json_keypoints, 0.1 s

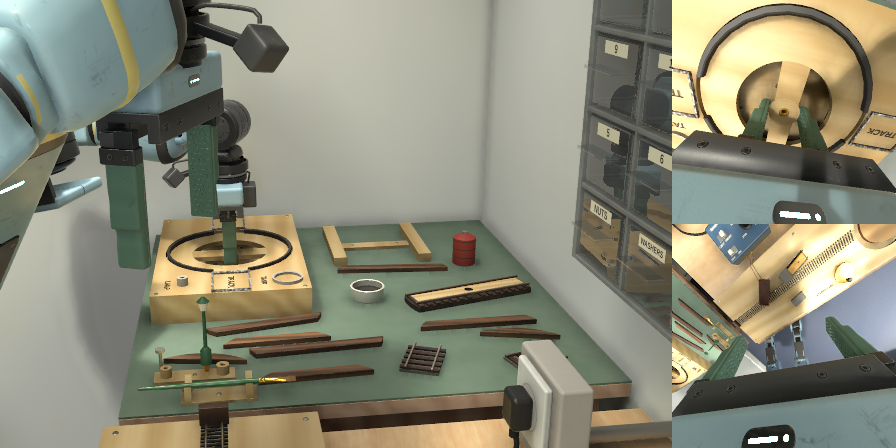R 422 -95 1119, 0 0 -100, 0 -100 0, 110. L 195 573 841, 0 0 -100, -37 93 0, 39. Base. Camera 693 -650 1316, -24 92 -31, 97 25 0
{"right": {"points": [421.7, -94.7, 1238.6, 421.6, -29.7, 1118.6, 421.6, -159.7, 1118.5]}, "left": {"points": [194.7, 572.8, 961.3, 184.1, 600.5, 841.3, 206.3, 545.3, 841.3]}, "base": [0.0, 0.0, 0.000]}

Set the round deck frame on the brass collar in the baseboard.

{"right": {"points": [421.6, -94.8, 1238.6, 421.6, -29.7, 1118.7, 421.6, -159.7, 1118.6]}, "left": {"points": [194.8, 572.7, 961.5, 182.0, 605.6, 841.5, 208.3, 540.2, 841.4]}}
